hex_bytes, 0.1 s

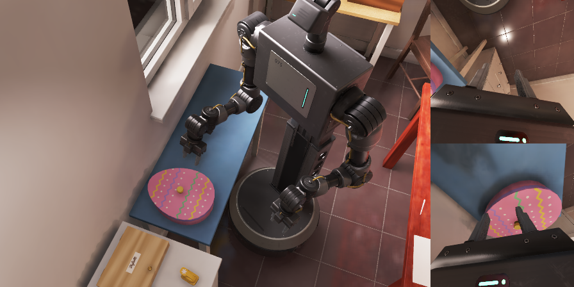R -116 1456 877, -16 97 -18, 81 3 -59, 56. L 253 1470 574, -11 99 -10, 62 -1 -78, 56. Base. Camera 1610, 0 84 55, 100 0 0

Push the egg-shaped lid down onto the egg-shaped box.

8008008008008008007C98008008008008008007E4800800800
